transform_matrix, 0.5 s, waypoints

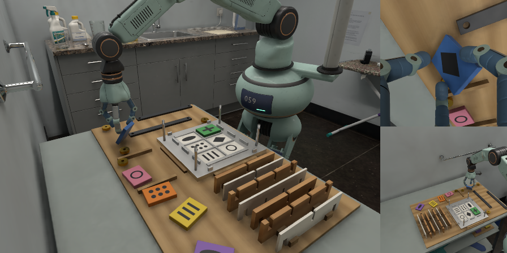R 598 -196 75, -1 0 -100, -42 91 0, 45, tips 0 -26 145, 29 13 146, -30 14 146. Base. Camera 964 469 446, -64 -61 -46, -69 73 -1
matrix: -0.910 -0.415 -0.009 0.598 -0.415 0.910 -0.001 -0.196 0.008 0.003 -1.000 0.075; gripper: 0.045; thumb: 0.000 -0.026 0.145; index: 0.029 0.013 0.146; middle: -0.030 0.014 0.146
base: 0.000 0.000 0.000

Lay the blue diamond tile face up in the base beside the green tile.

matrix: -0.910 -0.415 -0.007 0.583 -0.415 0.910 -0.002 -0.167 0.007 0.001 -1.000 0.063; gripper: 0.030; thumb: 0.000 -0.026 0.144; index: 0.020 0.011 0.144; middle: -0.022 0.013 0.143
